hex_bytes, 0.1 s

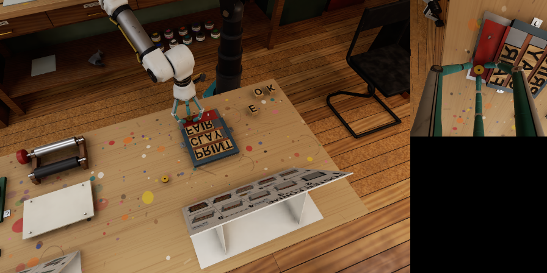R -86 808 616, 3 100 0, 12 -1 -99, 34, tips 0 -24 199, 20 11 199, -20 12 200. Base. Camera 839, -2 84 54, 100 3 0

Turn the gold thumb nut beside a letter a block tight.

7FA80080F7FA7FF7A7DA980081A8007E67F380081A7F3800800800800
